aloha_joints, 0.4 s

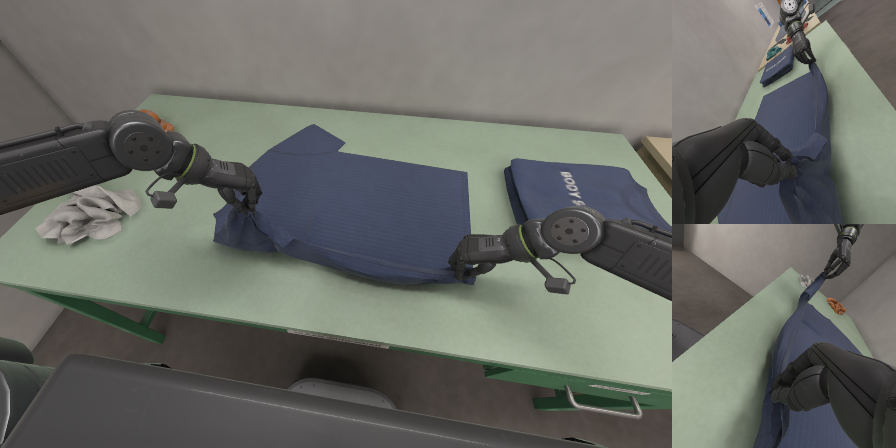R joints 69 72 -89 116 104 -49 -46, 393 -210 878, -7 0 -100, 17 98 -2, 0, tips 13 34 105, 19 43 106, 3 43 105, -11 38 102, -24 40 92. L joints 91 79 -97 123 100 -50 -21, 422 231 976, -1 -1 -100, -49 87 0, 0, tips 13 -34 105, 19 -45 106, 1 -43 105, -11 -38 102, -23 -39 92. Torso joints 722. Base. Head 9 54. Camera 125 11 1382, 57 9 -81, 15 -99 0
[1.586, 1.375, -1.687, 2.153, 1.744, -0.868, -0.368, 0.00, 0.013, -0.034, 0.105, 0.019, -0.045, 0.106, 0.001, -0.043, 0.105, -0.011, -0.038, 0.102, -0.023, -0.039, 0.092, 1.196, 1.248, -1.561, 2.031, 1.809, -0.858, -0.803, 0.00, 0.013, 0.034, 0.105, 0.019, 0.043, 0.106, 0.003, 0.043, 0.105, -0.011, 0.038, 0.102, -0.024, 0.040, 0.092, 0.722, 0.000, 0.000, 0.000, 0.150, 0.948]

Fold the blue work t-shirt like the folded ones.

[1.607, 1.185, -1.735, 1.921, 1.725, -0.834, -0.284, 0.00, 0.018, -0.074, 0.079, 0.015, -0.020, 0.093, 0.004, -0.033, 0.100, -0.010, -0.038, 0.102, -0.023, -0.040, 0.092, 1.221, 1.138, -1.546, 1.843, 1.915, -0.967, -0.850, 0.00, 0.019, 0.072, 0.080, 0.014, 0.018, 0.092, 0.004, 0.032, 0.099, -0.010, 0.039, 0.103, -0.023, 0.040, 0.092, 0.720, 0.000, 0.000, 0.000, 0.150, 0.948]
